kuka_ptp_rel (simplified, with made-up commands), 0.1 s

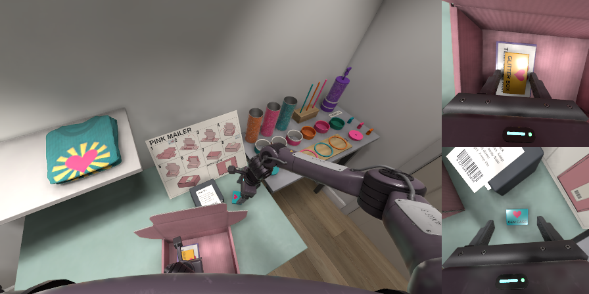R joints 55 27 -88 70 -54 -11 37, 483 -71 83, 2 28 -96, 100 -5 0, 86. L joints -22 33 -59 108 39 -59 41, 214 121 41, 27 6 -96, 21 -98 0, 58. Torso joints 930. Base. Camera 130 2 835, 62 1 -78, 2 -100 0

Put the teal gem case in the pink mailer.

R: PTP_REL {A1 -0.29, A2 -0.41, A3 -0.10, A4 -0.89, A5 0.43, A6 0.12, A7 -0.26}
L: PTP_REL {A1 0.18, A2 0.54, A3 -0.57, A4 1.24, A5 1.19, A6 -0.80, A7 -0.70}
